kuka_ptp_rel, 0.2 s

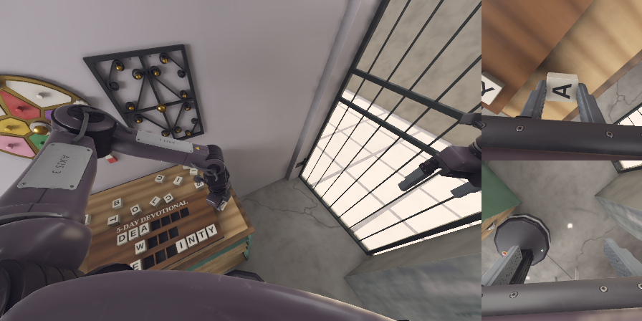R joints -5 132 3 111 -69 37 120, 403 -420 379, 0 0 -100, 0 -100 0, 110. L joints 90 32 -123 102 -57 -7 50, 424 142 70, 1 0 -100, 95 -31 1, 39. Torso joints 798. Base. Camera 133 10 725, 64 10 -77, 16 -99 0

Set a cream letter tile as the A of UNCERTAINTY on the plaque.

R: PTP_REL {A1 -0.20, A2 -0.14, A3 0.00, A4 0.10, A5 0.18, A6 -0.26, A7 0.17}
L: PTP_REL {A1 2.76, A2 6.38, A3 -1.38, A4 8.51, A5 -0.84, A6 -2.39, A7 -18.60}
L: GRIP(28.9)
SET_torso({t1 2.0})
